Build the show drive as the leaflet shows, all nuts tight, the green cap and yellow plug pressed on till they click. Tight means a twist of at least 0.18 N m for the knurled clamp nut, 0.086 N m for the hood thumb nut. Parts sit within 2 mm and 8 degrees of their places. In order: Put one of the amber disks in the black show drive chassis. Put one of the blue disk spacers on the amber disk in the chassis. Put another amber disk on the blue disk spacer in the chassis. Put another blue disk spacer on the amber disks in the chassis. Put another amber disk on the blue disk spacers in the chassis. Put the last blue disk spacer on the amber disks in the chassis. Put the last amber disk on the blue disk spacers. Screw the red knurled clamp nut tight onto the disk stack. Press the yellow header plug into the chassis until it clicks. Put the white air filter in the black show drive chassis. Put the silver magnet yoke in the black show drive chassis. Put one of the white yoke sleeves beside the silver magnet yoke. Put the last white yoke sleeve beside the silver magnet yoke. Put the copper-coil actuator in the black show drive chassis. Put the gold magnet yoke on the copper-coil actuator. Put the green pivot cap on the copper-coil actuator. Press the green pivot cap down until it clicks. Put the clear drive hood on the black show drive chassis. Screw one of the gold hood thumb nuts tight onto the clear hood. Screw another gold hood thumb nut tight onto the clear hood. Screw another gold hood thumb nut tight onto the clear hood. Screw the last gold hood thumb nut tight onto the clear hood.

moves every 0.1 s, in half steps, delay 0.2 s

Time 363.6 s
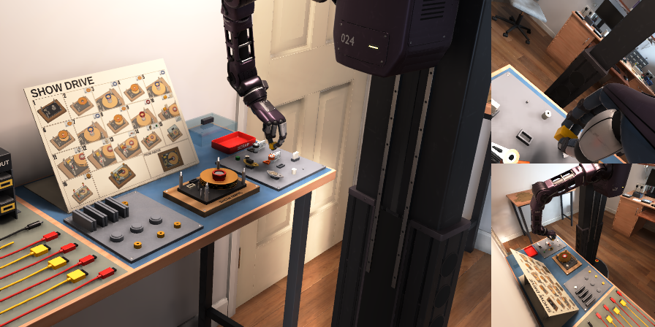C525 R525671648507600493573490433008t513529604i519550605m506550605r491534548l482534543e498567641

R412500430
R410500428500500500500
R412500428
R410500426
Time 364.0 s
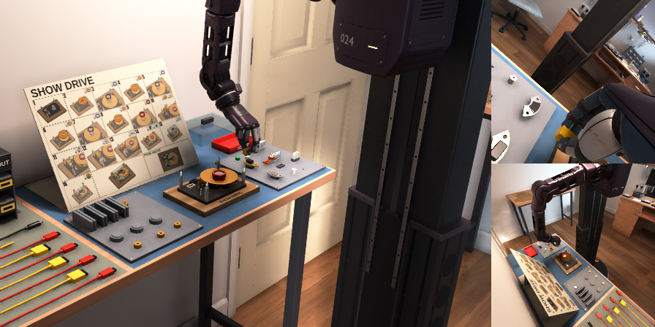C525 R507670634507599493574490434008t513529604i519550605m506550605r491534548l482534543e493564639

R412498426500500500500
R412498428
R422504436
R434514446
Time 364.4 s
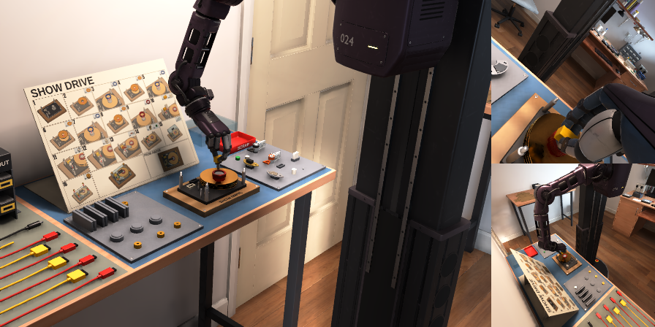C525 R486670618508599493574489434008t513529604i519550605m506550605r491534548l482534543e490569634

R456526462
R480536480e492548468
R498534494
R500520498500498500500
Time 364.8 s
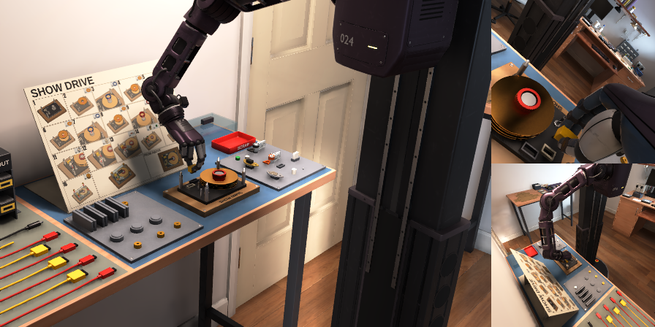C525 R475673609508599493574489434008t513529604i519550605m506550605r491534548l482534543e488577630

hold
hold
hold
hold
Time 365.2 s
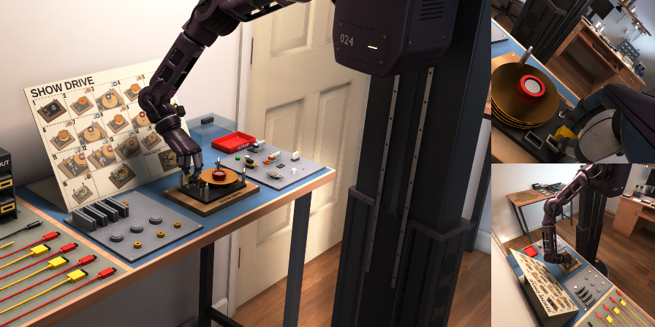C525 R474677609508599493575489435008t513529604i519550605m506550605r491534548l482534543e488582626

R504504500502500502500
R504508500
R504510500
R502510498
R502506498
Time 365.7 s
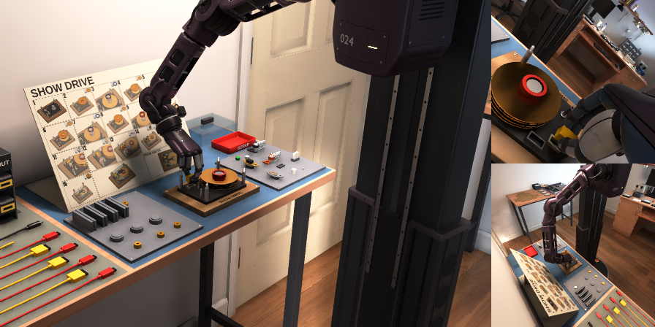C525 R474678609507600493575490434008t513529604i519550605m506550605r491534548l482534543e488582626

hold
hold
hold
hold
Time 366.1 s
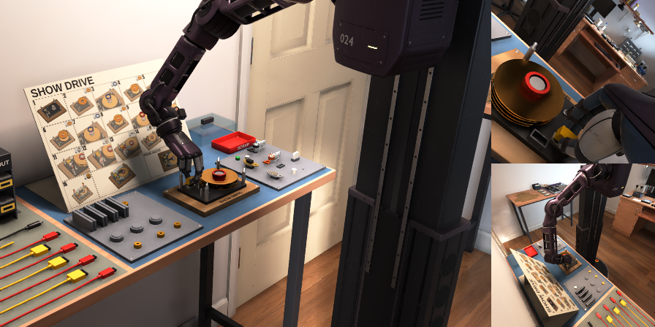C525 R474680609507600493575490434008t513529604i519550605m506549605r491534548l482534543e488583626

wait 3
R504504498t504528486i498485494m499485492r500501500l500501500
R504510498t506535480i497481491m498482489
R504514498t506536479m497481488r500501499
R502518498m495480488r500501499
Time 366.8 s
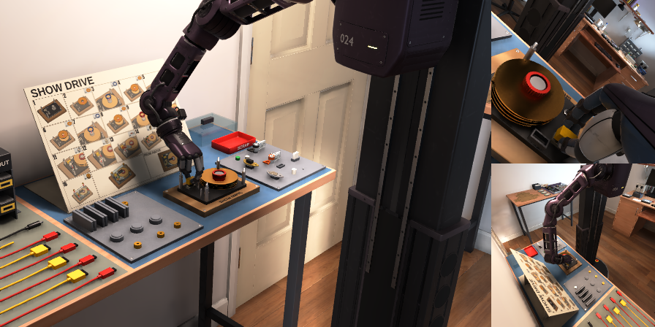C525 R475680609507600494575490434007t513529604i520548605m509549605r491535548l482535543e488584625

R502522496t506537478i496483492m497481489
R502524496t506537478i495482492m498482491
hold
R504514498
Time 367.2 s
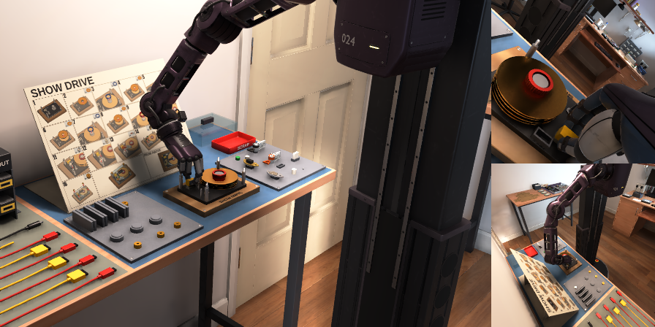C525 R474682609507600493575490434006t513530604i517549605m505548604r491536547l482535543e488586624

R506504500
R506496502
R506494502
hold
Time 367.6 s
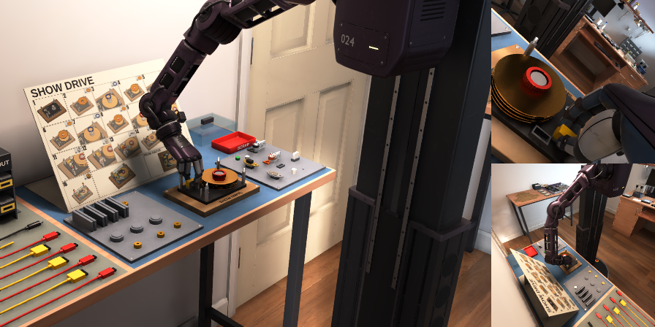C525 R474681609507600493575490434006t515530604i524549605m507549605r491536547l482535543e488586624

hold
Rt503529485i494486493m497485492
Rt501511497i498496499m499495498
Rt500499500i500501500m500501500
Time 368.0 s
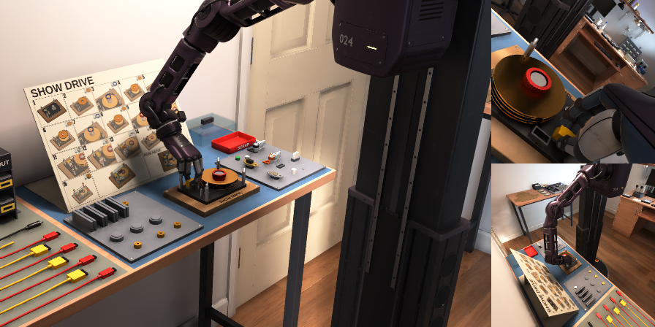C525 R474681609507600493575490434007t514529604i523549605m507549605r491536547l482535543e488585625

Rt500497500i501503500m500503500
Rt500496499i501505499m501505499
Rt500496500i500505500m500506500r500500501l500500501
Rt499498500i498503500m499506500r500498505l500498505
Ri497501500r500499504
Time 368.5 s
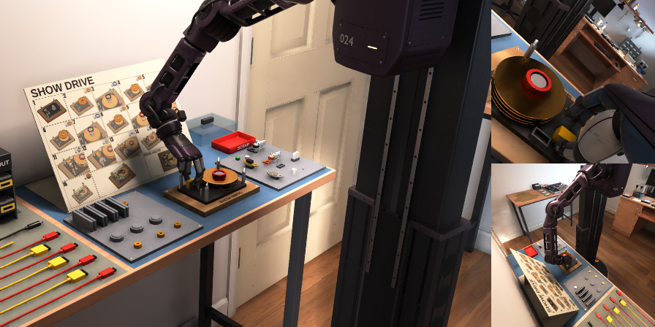C525 R474681609507600493575490434015t514525604i524554605m507552604r491536547l482535543e488585625

Rt499501500m498504501l500499502
Rr500500502l501500501
Ri499500500l501500501
Rm499501501
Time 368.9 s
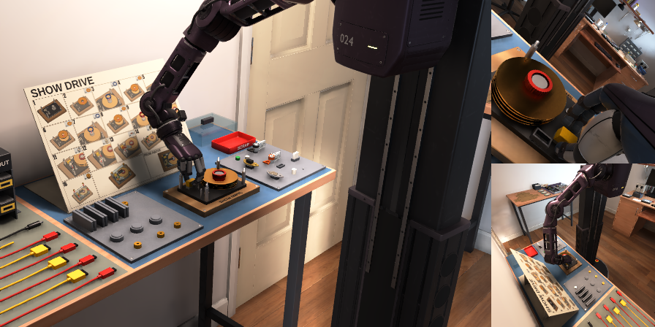C525 R475681609508600493575490434018t513524604i521554605m505556605r492535552l482533547e488585625

Rm500499500r500500502l500500501
Rm501498500l500500502
R502492498r500500502
R502478498
R502468498m500499500
R500462498
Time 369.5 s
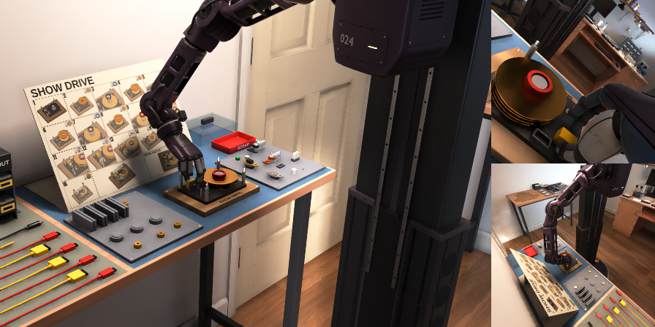C525 R475681609507600493575490434018t513525604i520555605m505555605r492534554l482533550e488584625

R500468498
hold
R502494498
hold
